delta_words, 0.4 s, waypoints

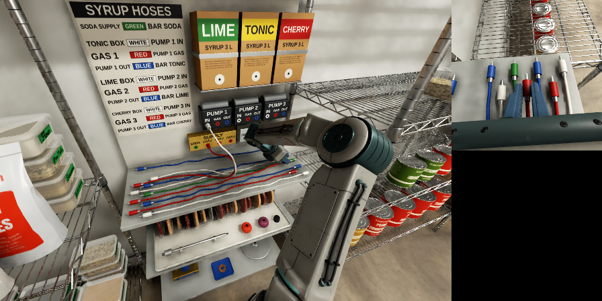R 259 489 651, 67 70 26, 35 1 -94, 13. Base. Head -23 34. Camera 530, 0 56 83, 100 0 0

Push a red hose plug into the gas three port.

R left 65 up 120 away 55 tipaway 5 ccw 25 tipright 8 close 13 B500500500 E500500
